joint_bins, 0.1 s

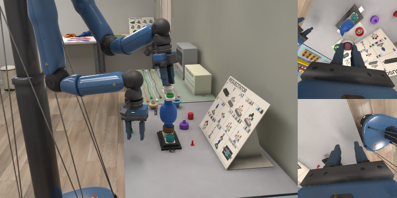R joints 15 -3 102 0 -100 -99, 408 -303 111, 0 0 -100, -99 11 0, 40. L joints -37 34 81 1 -105 -7, 536 -134 276, 13 -12 -98, 70 72 0, 24. Torso joints 816. Base. Camera 532 -1345 623, -6 94 -33, 100 6 -3

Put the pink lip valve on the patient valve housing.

128 128 128 128 128 128 54 128 129 130 128 126 128 79 128 128 128 128
